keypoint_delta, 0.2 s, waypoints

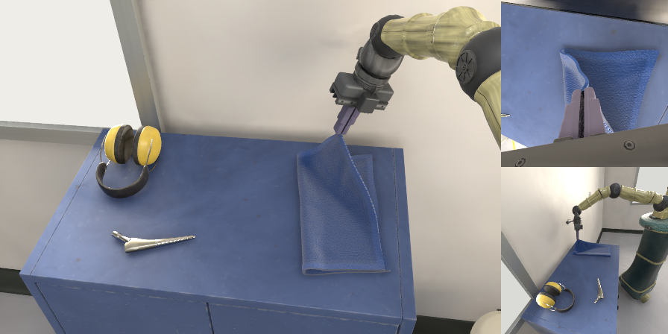R 156 688 839, -35 94 1, 92 34 21, 2. Camera 811, -4 69 73, 100 5 0

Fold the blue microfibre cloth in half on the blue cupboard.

R557530513486492514478492506
